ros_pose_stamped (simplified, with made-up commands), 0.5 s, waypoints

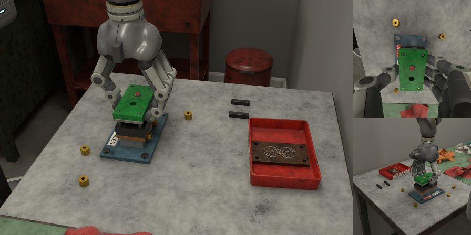R 503 23 89, 1 0 -100, 99 10 1, 52, tips 0 -39 175, 30 36 178, 0 36 178, -30 36 178. Base. Camera 780 -533 512, -26 75 -60, 95 31 -3
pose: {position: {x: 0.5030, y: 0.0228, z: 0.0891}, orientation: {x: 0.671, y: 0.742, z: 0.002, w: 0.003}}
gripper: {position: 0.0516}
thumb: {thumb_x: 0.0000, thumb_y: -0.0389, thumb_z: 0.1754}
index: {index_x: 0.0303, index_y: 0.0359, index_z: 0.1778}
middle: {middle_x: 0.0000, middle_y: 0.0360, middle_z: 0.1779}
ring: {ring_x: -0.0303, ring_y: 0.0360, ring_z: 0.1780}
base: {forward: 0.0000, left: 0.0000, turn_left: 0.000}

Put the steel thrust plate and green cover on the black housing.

pose: {position: {x: 0.5025, y: 0.0220, z: 0.0801}, orientation: {x: 0.668, y: 0.745, z: 0.000, w: 0.001}}
gripper: {position: 0.0367}
thumb: {thumb_x: 0.0000, thumb_y: -0.0080, thumb_z: 0.1654}
index: {index_x: 0.0303, index_y: 0.0191, index_z: 0.1739}
middle: {middle_x: 0.0000, middle_y: 0.0192, middle_z: 0.1739}
ring: {ring_x: -0.0303, ring_y: 0.0182, ring_z: 0.1740}
base: {forward: 0.0006, left: 0.0000, turn_left: 0.001}
